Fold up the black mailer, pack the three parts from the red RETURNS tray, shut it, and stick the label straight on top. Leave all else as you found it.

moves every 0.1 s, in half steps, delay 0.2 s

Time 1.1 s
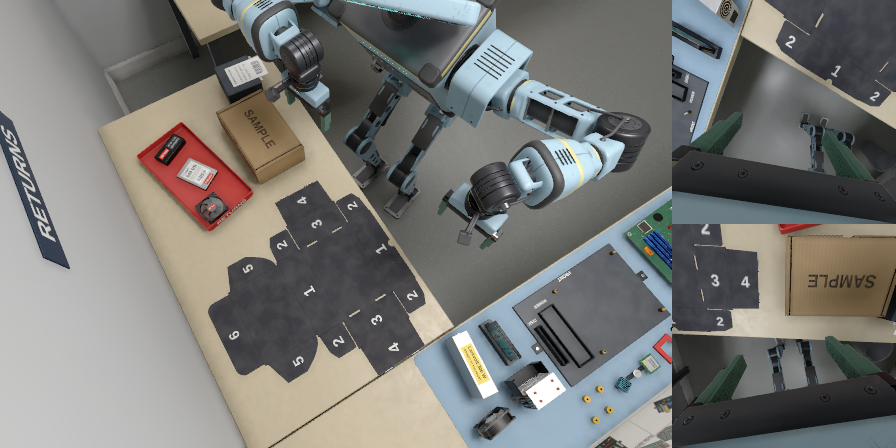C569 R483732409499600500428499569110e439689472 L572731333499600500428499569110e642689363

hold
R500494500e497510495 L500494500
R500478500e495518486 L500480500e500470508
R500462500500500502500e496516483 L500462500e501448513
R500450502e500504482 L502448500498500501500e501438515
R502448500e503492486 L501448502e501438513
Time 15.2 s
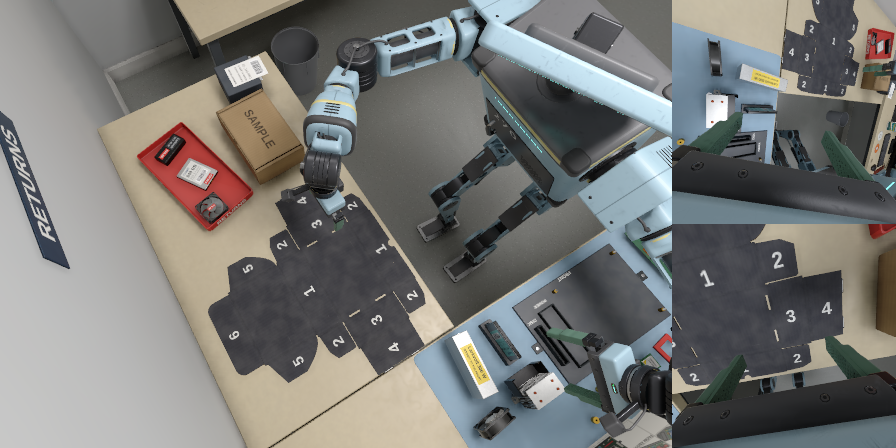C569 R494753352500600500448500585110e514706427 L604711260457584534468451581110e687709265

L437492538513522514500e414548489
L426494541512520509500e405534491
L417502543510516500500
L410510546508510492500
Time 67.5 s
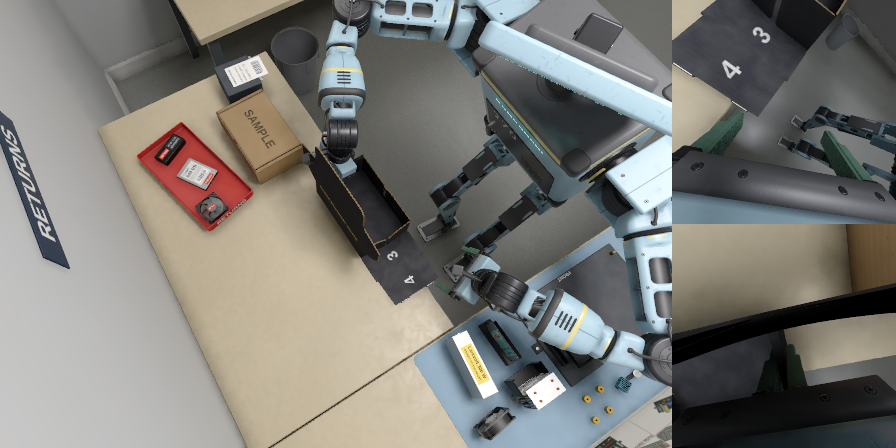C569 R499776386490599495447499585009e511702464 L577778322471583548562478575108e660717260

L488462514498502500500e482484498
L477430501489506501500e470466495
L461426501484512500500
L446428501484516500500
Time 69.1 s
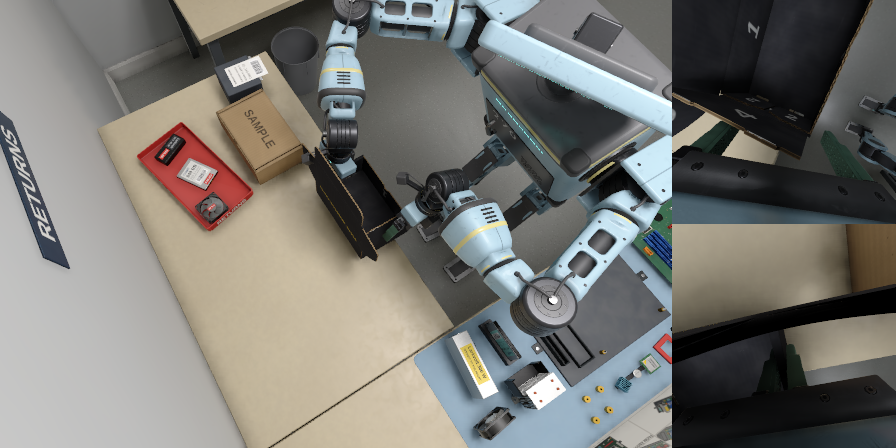C569 R499776386490599495447499585009e511702464 L542763346465592486573537558108e595703285

L465508557504482493500
L466520562518480484500
L468530554532478477500
L481536520530502470500
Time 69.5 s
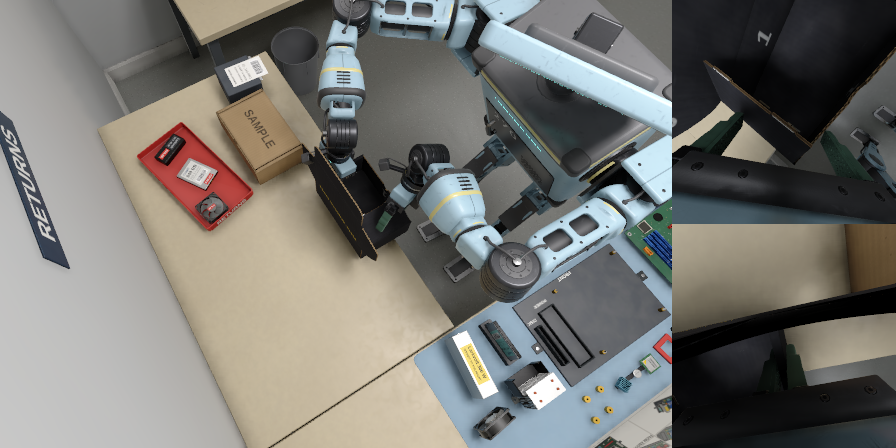C569 R499776386490599495447499585009e511702464 L536765355471591470559542569108e583703301

L495540486523530466500
L503542470512536476500
L508544469505530487500
L514536466502538492500e517508471
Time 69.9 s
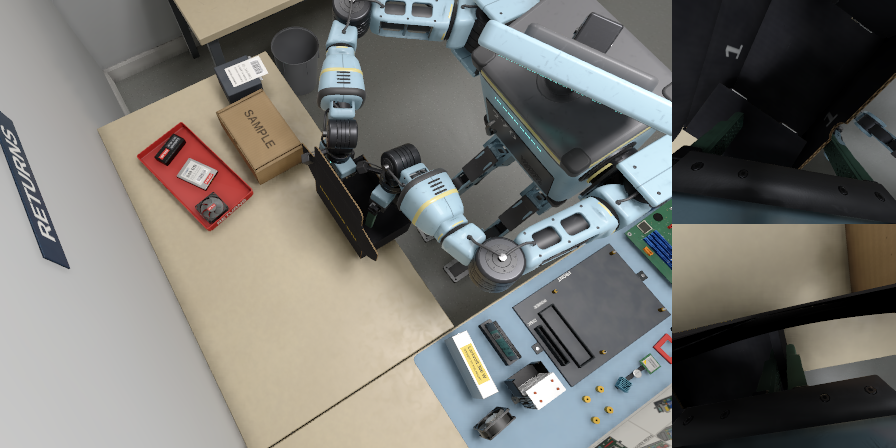C569 R499776386490599495447499585009e511702464 L531771361489598486562518576108e582711304

L522526462500548494500
L524520461497542497500
L524520463496532499500
L518508469498516500500
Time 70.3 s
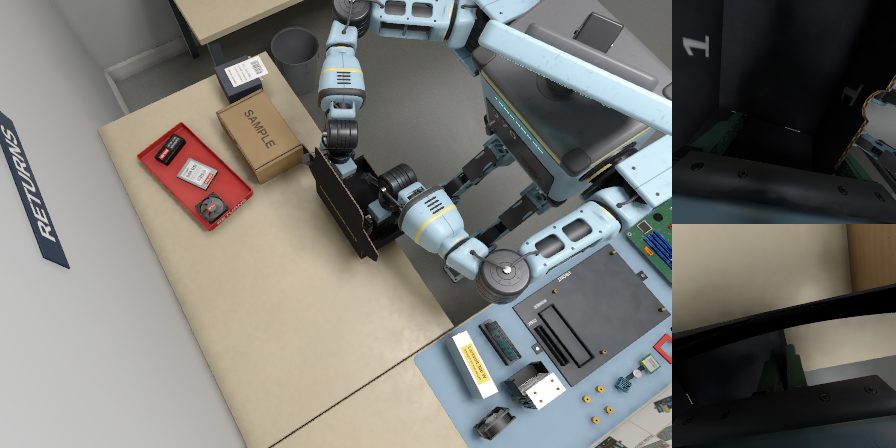C569 R499776385490599495447499585009e511702464 L534779353495600491585509552108e585714299

L517498471
L516492467
L517488463
L514492470
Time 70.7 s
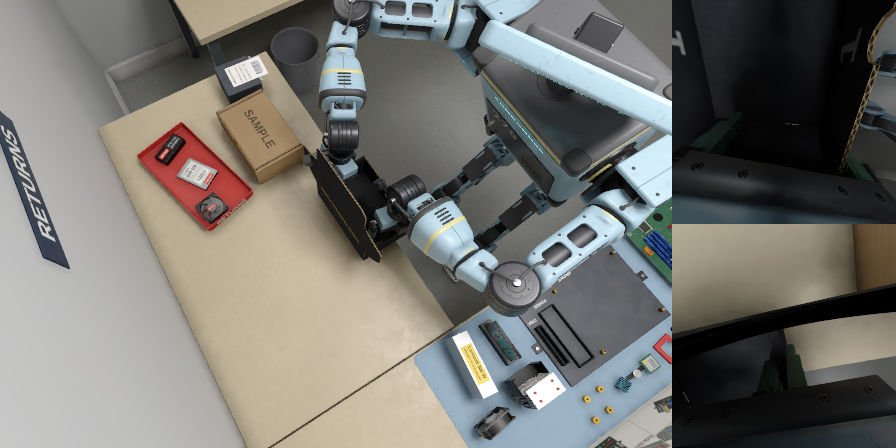C569 R500776385490599494447500584009e511702463 L537781349493599492593510537108e589714293

hold
hold
hold
R494506509 L500514494492494506500
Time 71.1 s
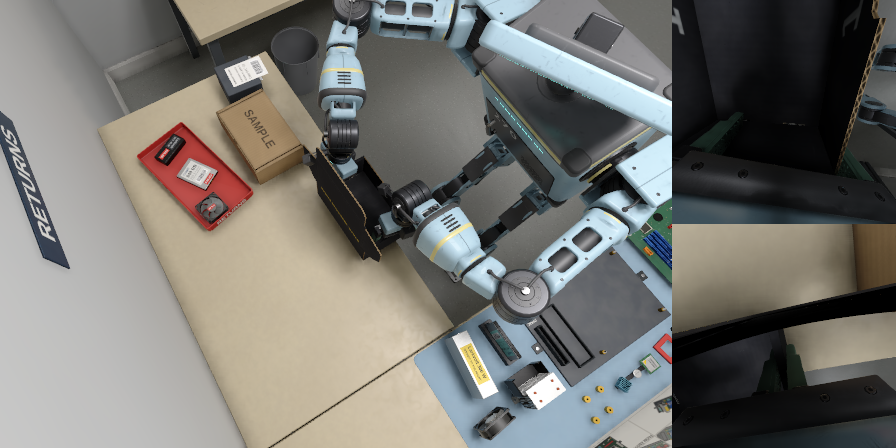C569 R500776385491599493447501584009e511702464 L540779345493599492593509536108e592713289

R494508509 L499530496489494512500
R494508509 L499540496491494510500
L501542496495494505500
L501530496
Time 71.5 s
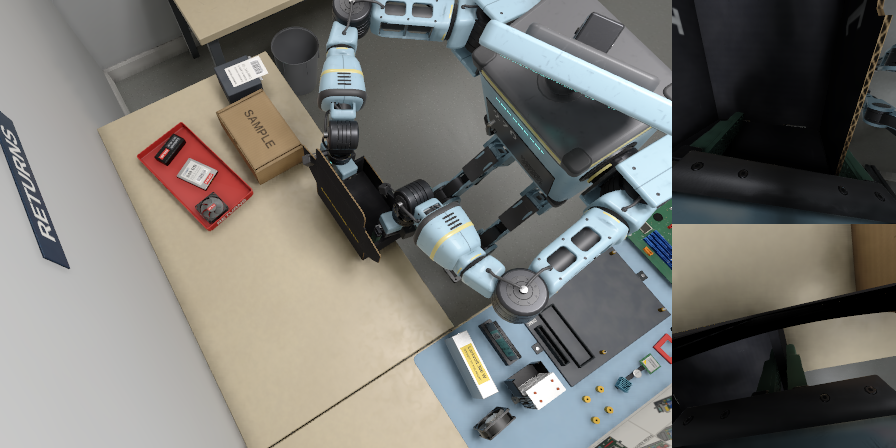C569 R500776385490599495447499585009e511702463 L539781345488599489592515536108e591714290

L501524496
R494508507 L495504505497494497500e489494512
R494504507 L488478516496490499500
L481444534490464508500
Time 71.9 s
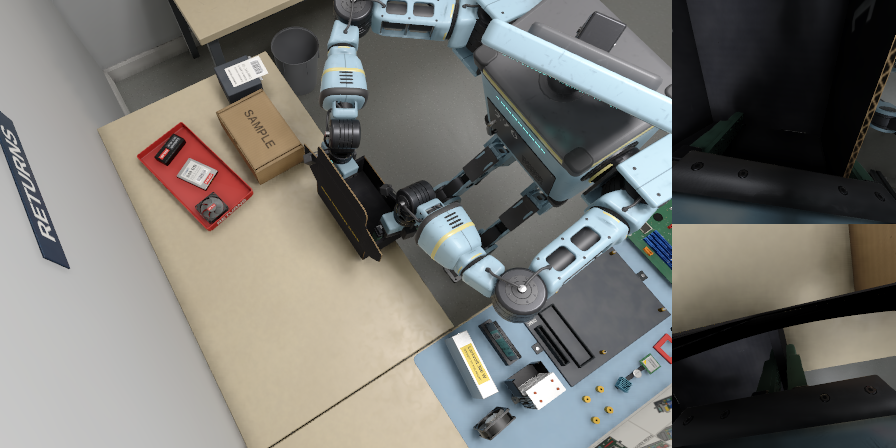C569 R500776385489599494447499585009e511702464 L539784345486598488592517536108e592716290

L483418545484436517500
L495424528479430519500e461456558
L506448501477440519500
L506484491485464513500
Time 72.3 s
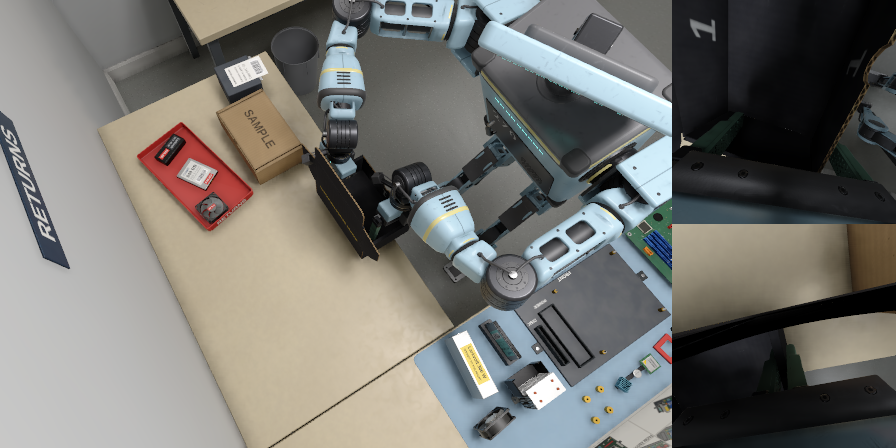C569 R499776386490599495447499585009e511702464 L536774352487597479579523557108e585711298

L501516494
L499532496
L497536497
L497534497
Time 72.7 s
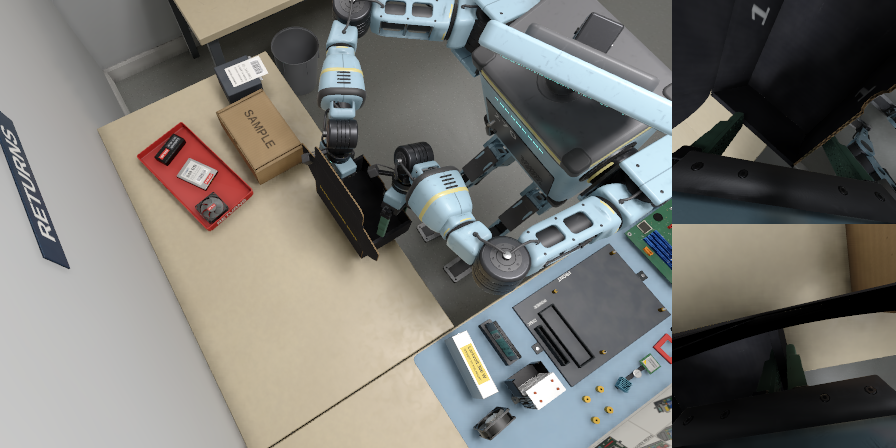C569 R499776386490599495447499585009e511702464 L538769352486592464558537573108e582707304

L499532496
R499500498
hold
L499522496
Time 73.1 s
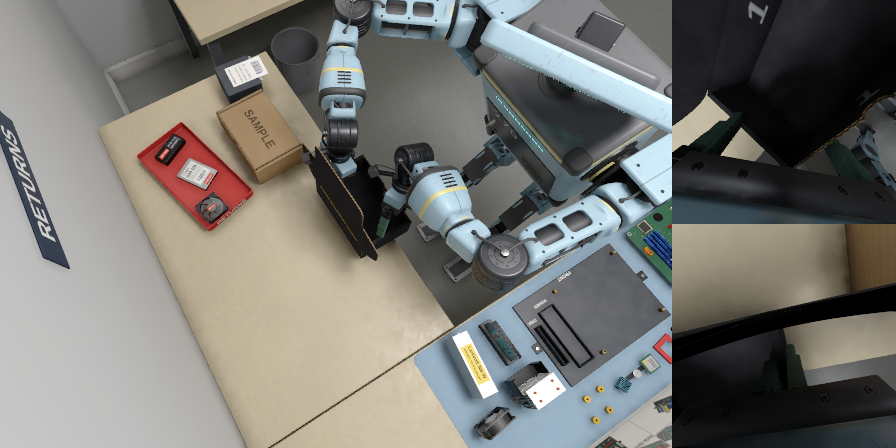C569 R500777386490599495448499585009e511702464 L537770352484591462557540572110e581708305

L507488498
R500500494 L516446494
R512500470 L530412460e529426449
R525500442503502503500 L543408426502502499500e549410428
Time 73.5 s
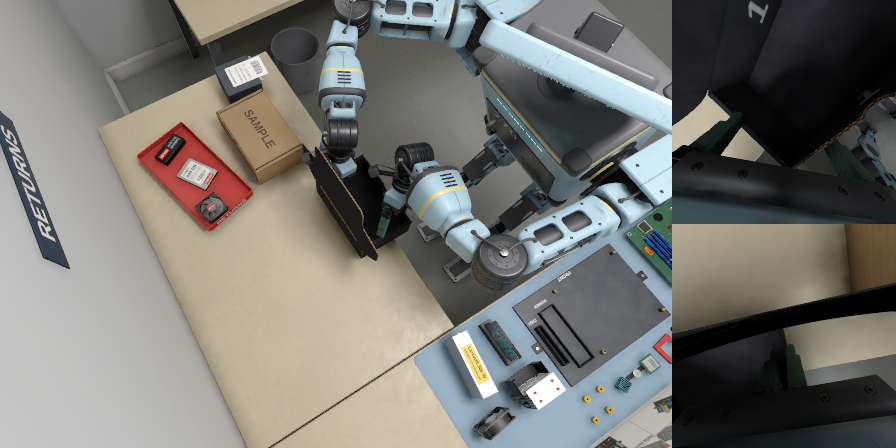C569 R499776386490599495447499585009e511702464 L538769352485591462557540572108e581707304

R530500427 L542444416e556448425
R528502429502502500500 L531484423502502499500e551488436
R514504458502502500500 L515500454e532498463
R503502486
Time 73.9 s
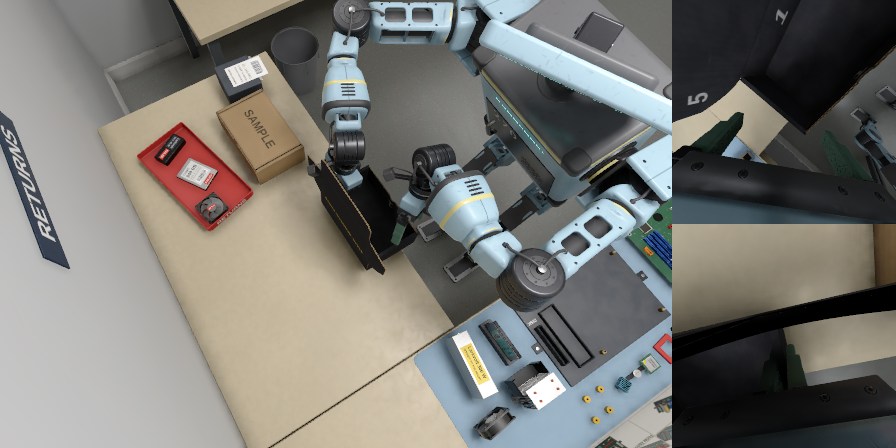C569 R503776377490599496447498585009e510702453 L545753341485592463558538572108e590694291

hold
hold
hold
hold
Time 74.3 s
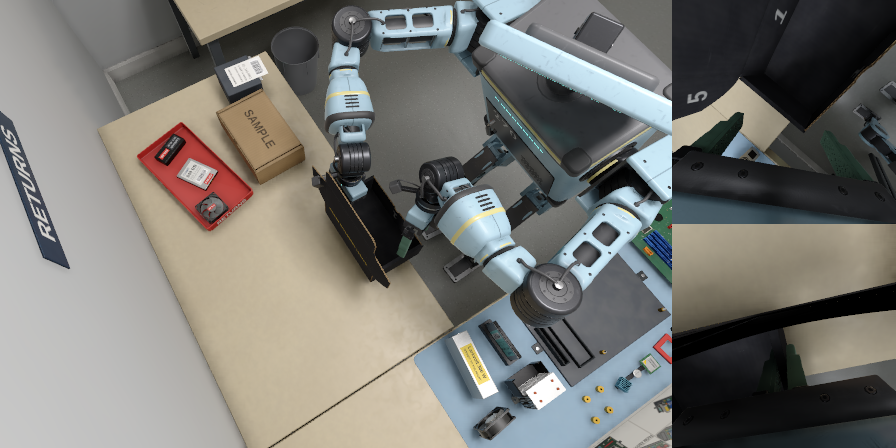C569 R506776370490599495448499586009e510702448 L548753333485592465559537572108e595693286

B500499501
B502495505
B504490510
B507484515
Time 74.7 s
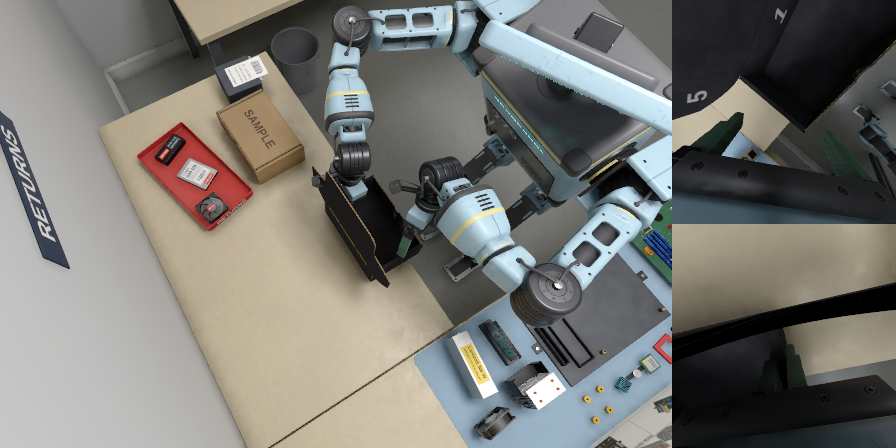C569 R506776370490599495448499586009e510702448 L548753333485592464559537572108e595693286

B509479519
B510475523
B512472527
B513469530
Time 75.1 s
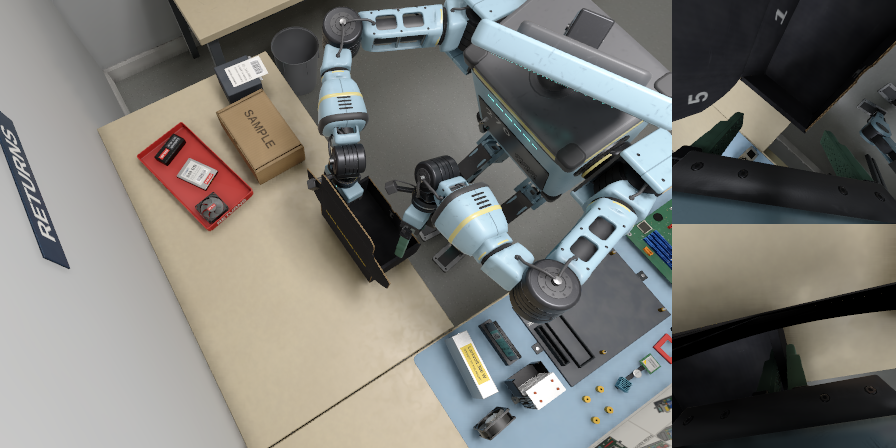C569 R502776368490599495444499583009e503702447 L545753334487592464556537574108e594693289

B514467532
B515465534
B516464535
B516464535
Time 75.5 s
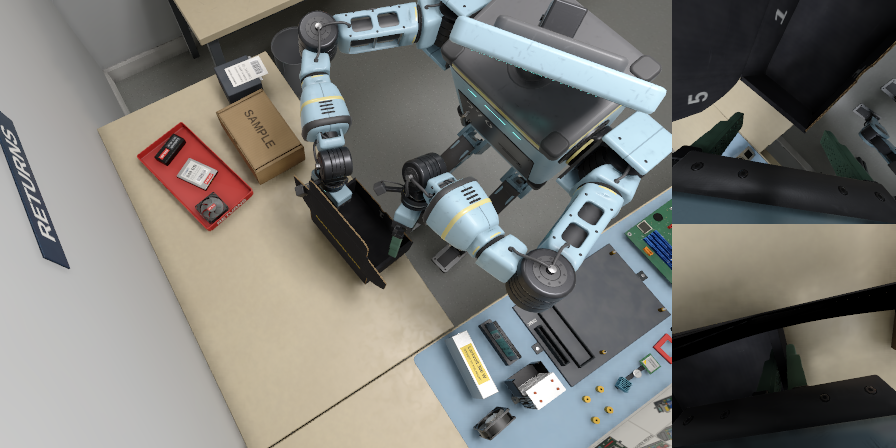C569 R495776365491599494437499578009e488702443 L540753334490592463549537579108e593693294

B515466533
B514468531
B513470529
B511473526
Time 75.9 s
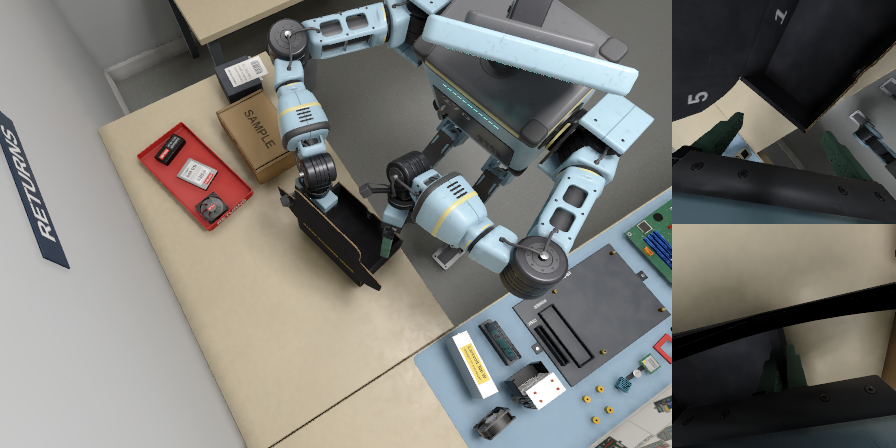C569 R485776360492599493429499571009e471702437 L534753334494592462540537584108e591693300

B509477522
B508481518
B506486514
B503492508
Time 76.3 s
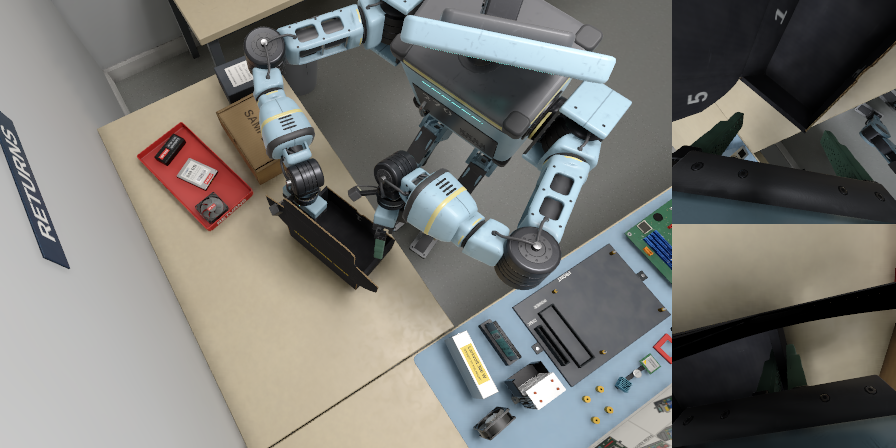C569 R479777356492599492424499565009e459702432 L530753334497592462534537587108e589693304

B501497503
hold
hold
hold
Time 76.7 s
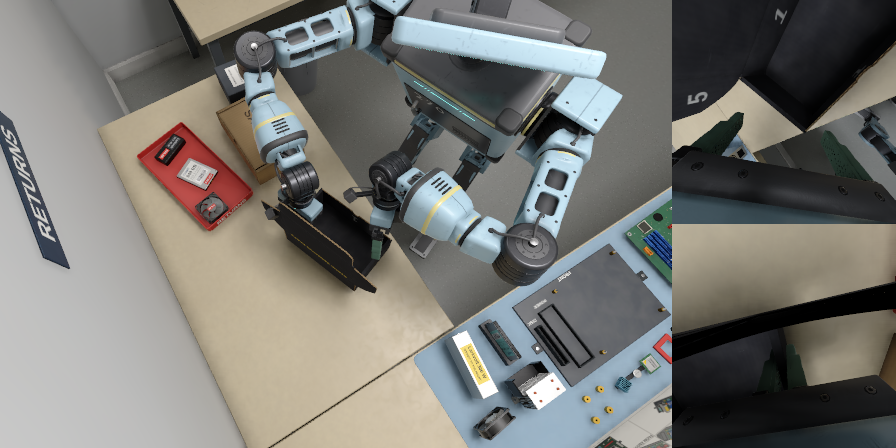C569 R477776354492599492422499563009e454702429 L528753334498592462531537588108e588693305

hold
hold
R500500500500500500540 L517470480521516514460e576484467
R500500500500500500540 L536440462543532525460e655486441
R502498499502500500540 L540424446552536531460
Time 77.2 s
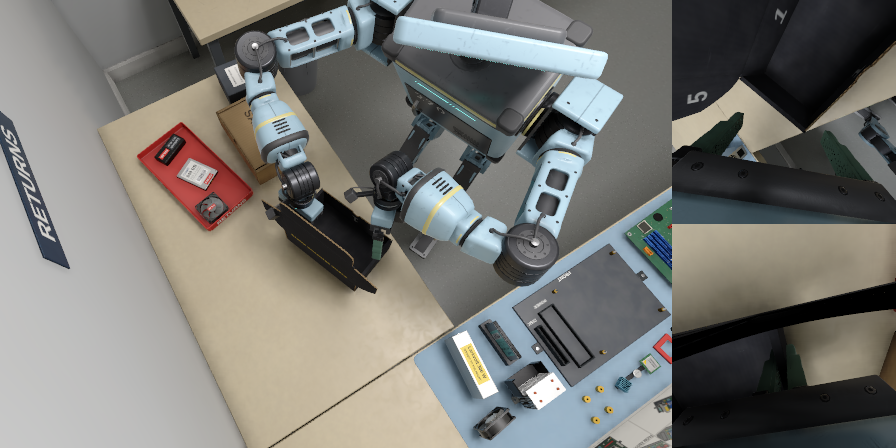C569 R477776354492599492422499563009e454702429 L528753334498592462531537588108e589693305

R502498499502500500540 L527422426552536531460
R501480502500500502540 L508420409549534529467
R507432512498498501540 L496422398545532528500
R507402531498496501537 L484432397535528523500
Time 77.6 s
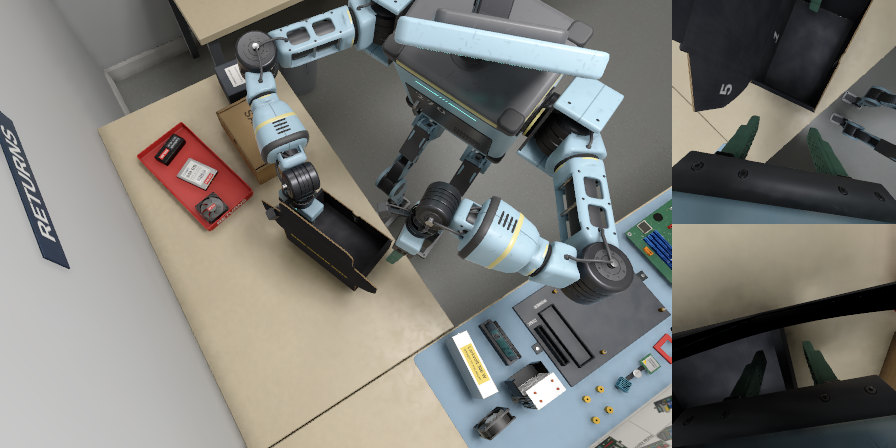C569 R478776354493599492422499563059e454702429 L536738322473596499548515587059e622694296

R490424557493492504500e479460575 L465454401523520516500
R466458580490488506500e477478601 L451476416513512507500
R435484589491488504500e480494621 L464492454506504501500
R411494585491490504500 L487498486
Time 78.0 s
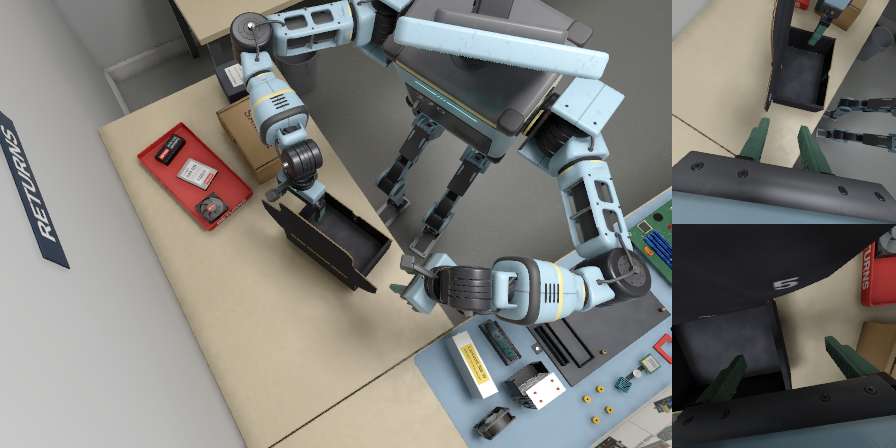C569 R477760361490599488420499560110e452695438 L533723300459586531563502578041e628698295

R403502583493490504500 L500504500498500500500
R400502578493492502500
R392500568493494502500
R384504560495494503500
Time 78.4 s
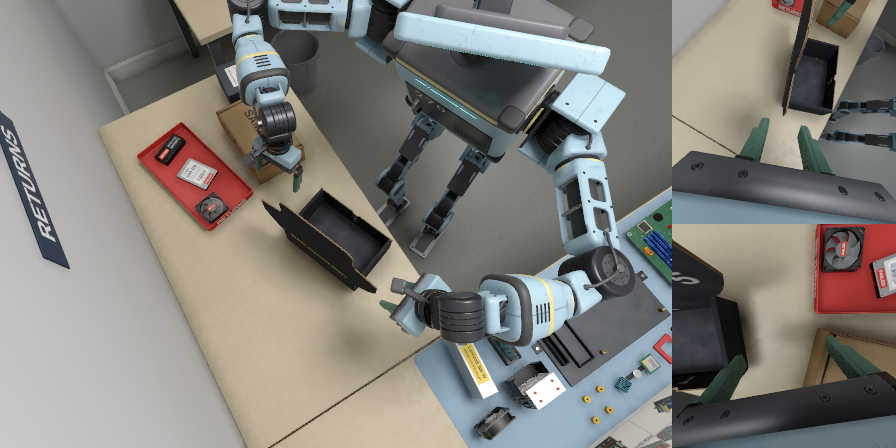C569 R459758379488597481415500553110e449696465 L528722293459585534564500576041e622697296

R379504546495494503500
R375504537495494503500
R375504531495496503500e503500513
R377512529495496503500e500500500
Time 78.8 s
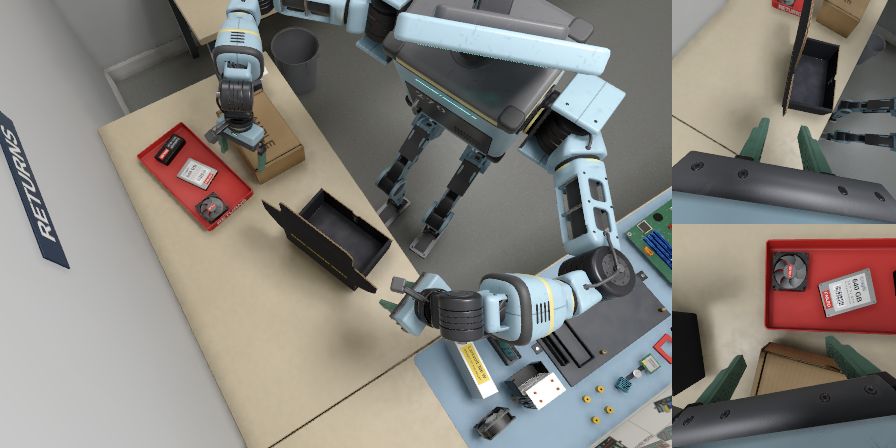C569 R434759392487596476413501549110e451699482 L528722294459585534564501576041e622697296

R397536524497496503500
R424556516497498503500
R461544507
R487514501
